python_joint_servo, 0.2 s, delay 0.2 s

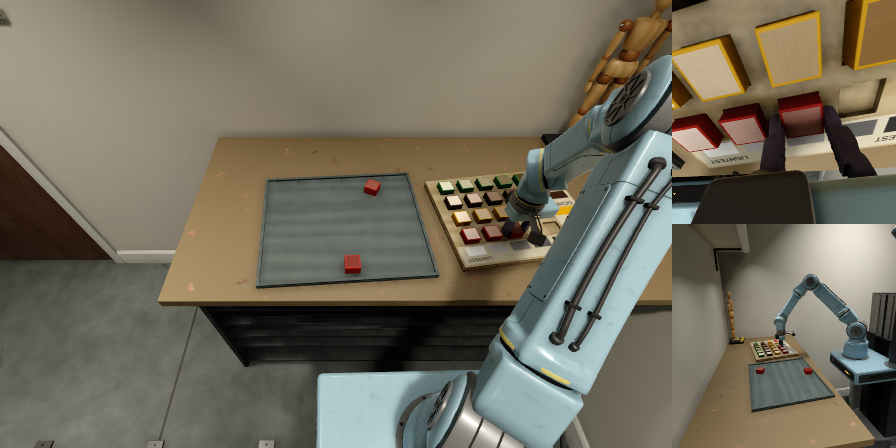R joints 36 40 9 106 -21 39 -37, 497 -250 40, 0 -1 -100, 13 -99 1, 35. Torso joints 480. Base. Camera 16 183 662, 63 -1 -78, -2 -100 0
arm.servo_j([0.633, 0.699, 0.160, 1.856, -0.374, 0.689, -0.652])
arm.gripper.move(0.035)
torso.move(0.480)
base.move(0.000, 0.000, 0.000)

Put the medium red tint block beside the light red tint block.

arm.servo_j([0.640, 0.706, 0.166, 1.854, -0.368, 0.689, -0.659])
arm.gripper.move(0.046)
